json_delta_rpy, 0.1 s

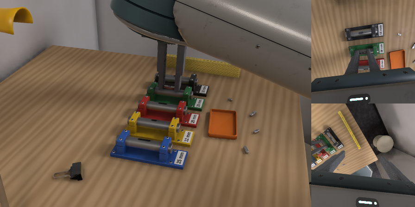R 707 9 1024, 0 0 -100, 0 -100 0, 128. L 684 265 852, 8 -2 -100, -75 -66 -5, 27. Camera 67 727 1259, 71 -48 -52, -56 -83 0

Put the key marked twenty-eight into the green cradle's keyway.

{"left": {"grip": 0.11}}
